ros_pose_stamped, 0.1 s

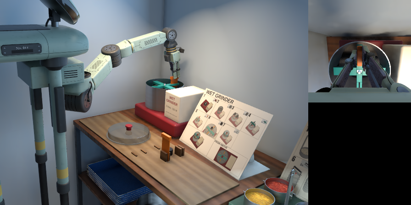R 914 184 1024, 26 0 -97, 1 -100 0, 13. Base. Camera -265 -1237 1479, 56 76 -33, 82 -58 4
pose: {position: {x: 0.9135, y: 0.1839, z: 1.0235}, orientation: {x: -0.991, y: -0.004, z: -0.131, w: 0.002}}
gripper: {position: 0.0133}
base: {forward: 0.0000, left: 0.0000, turn_left: 0.000}

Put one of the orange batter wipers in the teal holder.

pose: {position: {x: 0.9134, y: 0.1840, z: 1.0029}, orientation: {x: -0.991, y: -0.004, z: -0.130, w: 0.001}}
gripper: {position: 0.0000}
base: {forward: 0.0001, left: 0.0000, turn_left: 0.000}
